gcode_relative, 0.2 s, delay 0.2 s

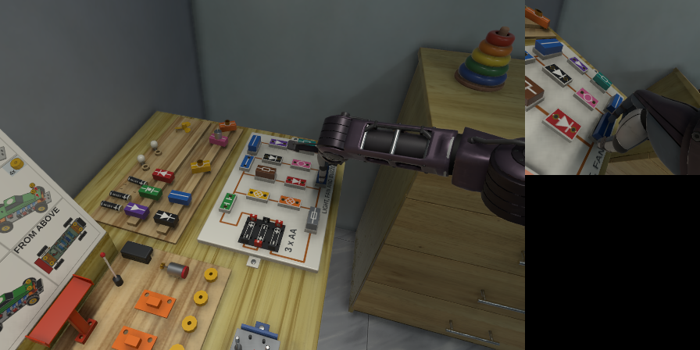R 547 -523 55, 2 -2 -100, 34 -94 2, 19, tips 12 15 106, 13 55 105, 5 37 62, -8 34 56, -18 33 50. Base. Camera 350 7 568, 41 -59 -70, -81 -58 2

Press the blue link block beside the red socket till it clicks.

G91 G1 X2.2 Y-3.5 Z7.7 A0.0 B0.0 C0.0 S18.9
M100 (index) 0.2 1.4 0.0
